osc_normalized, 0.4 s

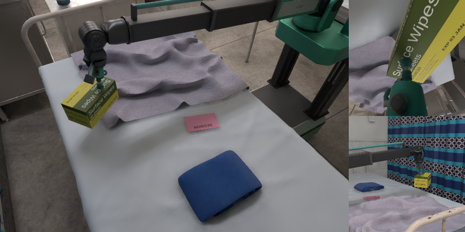R 1104 -5 934, 12 0 -99, 95 -28 12, 0. Camera 1192 676 1530, -32 -56 -76, -87 49 0

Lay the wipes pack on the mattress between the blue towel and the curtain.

[-0.020, 0.591, 0.016, 0.005, -0.003, 0.126, 1.00]
